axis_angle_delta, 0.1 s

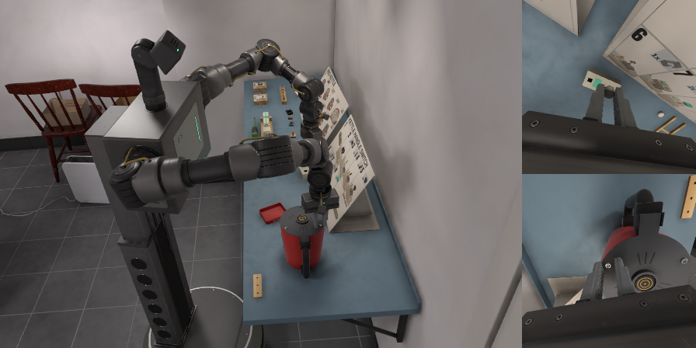R 539 -19 195, 0 0 -100, -93 -36 0, 19. L 459 503 122, 0 0 -100, 58 -82 0, 16. Base. Camera 623 -1080 1219, -19 77 -61, 98 19 -7

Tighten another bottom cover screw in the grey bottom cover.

right position: 0.0 0.0 0.0; rotation: 0.00 0.00 1.00 26.2
left position: 0.0 0.0 0.0; gripper: 0.9
base: 0.0 0.0 0.0
